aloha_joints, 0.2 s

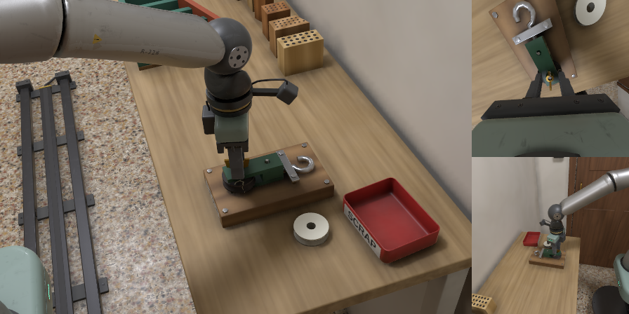R joints -4 17 10 102 -4 61 34, 511 109 922, 0 0 -100, -31 -95 0, 34. Torso joints 384. Camera 360 -542 1552, 16 72 -68, 95 -29 -8
[-0.078, 0.304, 0.183, 1.774, -0.065, 1.064, 0.599, 0.30, 0.384]

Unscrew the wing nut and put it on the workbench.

[-0.080, 0.305, 0.181, 1.773, -0.067, 1.067, 0.606, 0.46, 0.384]
